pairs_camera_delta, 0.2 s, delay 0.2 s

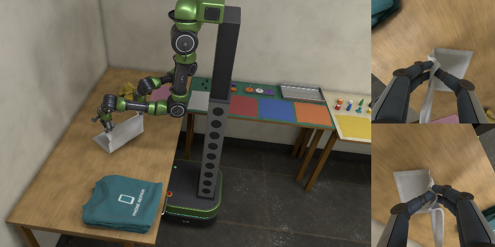R -277 -73 1825, -4 76 65, 73 46 -51, 0, tips 0 -6 141, 12 6 144, -12 8 145. L -448 33 1689, -4 76 65, -73 -47 50, 0, tips 0 6 142, 12 -8 145, -12 -7 144. Base. Camera 2113, 5 -76 -65

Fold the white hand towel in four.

R: position x=-29 y=-10 z=+29 rotation rx=-0.9 ry=+0.5 rz=-0.6 thumb thumb_x=+0 thumb_y=+14 thumb_z=-8 index index_x=+0 index_y=-10 index_z=-5 middle middle_x=+0 middle_y=-14 middle_z=-6 | L: position x=-29 y=-11 z=+29 rotation rx=-0.8 ry=+0.8 rz=-0.7 thumb thumb_x=+0 thumb_y=-17 thumb_z=-10 index index_x=+0 index_y=+15 index_z=-7 middle middle_x=+0 middle_y=+13 middle_z=-6 | base forward=+0 left=+0 turn_left=+0.0
